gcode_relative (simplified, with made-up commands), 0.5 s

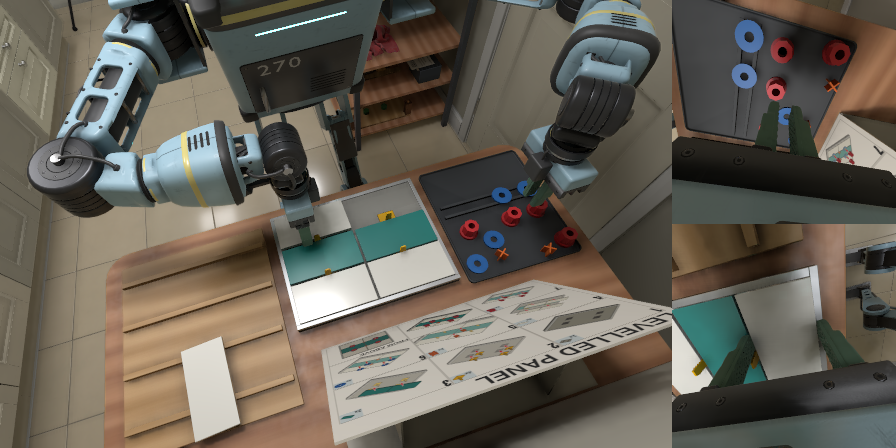R 405 -105 34, 7 -2 -100, -100 1 -7, 75. L 536 313 108, 1 -1 -100, 100 -1 1, 13. Base. Camera 811 -108 701, -50 9 -86, 30 95 -7

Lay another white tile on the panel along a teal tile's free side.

T1 G91 G1 X0.3 Y0.2 Z9.4 A0.0 B0.0 C0.0 S81.5
